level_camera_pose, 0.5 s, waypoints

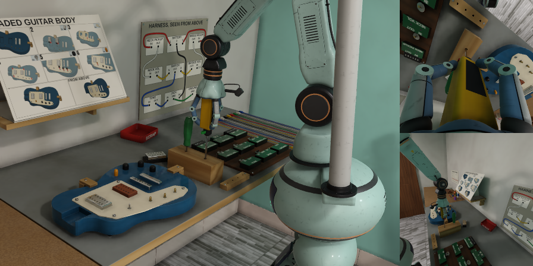R 62 476 1398, -1 100 0, -62 0 -78, 40, tips 0 -26 145, 26 13 145, -26 13 145. Base. Camera 626, 3 34 94, 100 -7 0
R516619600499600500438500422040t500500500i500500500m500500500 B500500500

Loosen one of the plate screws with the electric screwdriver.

R516613600499600500438500422025t500527485i463481475m537481475
